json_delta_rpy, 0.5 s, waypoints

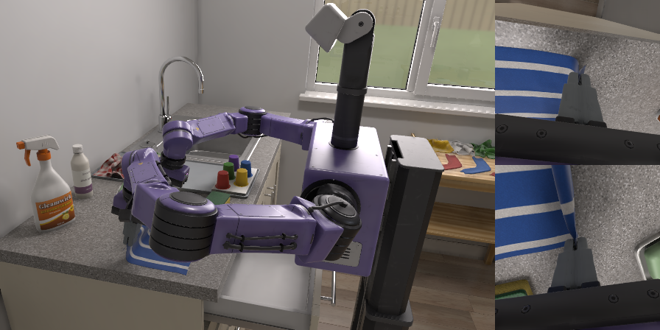R 534 -53 974, 23 0 -97, 97 -2 23, 3. L 537 154 974, 22 0 -97, 97 -2 22, 2. Base. Camera 102 903 1555, 18 -90 -41, -98 -21 4

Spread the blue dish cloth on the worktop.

{"right": {"position": {"x": -26.4, "y": 1.2, "z": 7.2}, "rotation": {"roll": -0.2, "pitch": -3.9, "yaw": 0.0}, "grip": 0.05}, "left": {"position": {"x": -27.2, "y": 1.4, "z": 6.1}, "rotation": {"roll": -0.1, "pitch": -4.1, "yaw": 0.1}, "grip": 0.00}, "base": {"forward": -0.3, "left": 0.0, "turn_left": 0.0}}
